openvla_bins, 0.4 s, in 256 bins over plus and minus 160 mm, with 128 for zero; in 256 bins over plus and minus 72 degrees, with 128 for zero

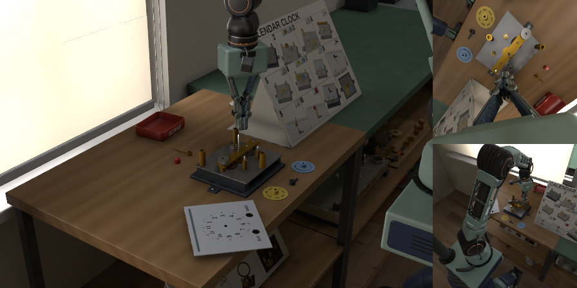R 57 -53 1324, 0 88 47, -94 16 -29, 0. Base. Camera 671, 0 -89 -46

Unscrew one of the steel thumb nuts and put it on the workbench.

128 128 127 128 136 132 57 128 128 128
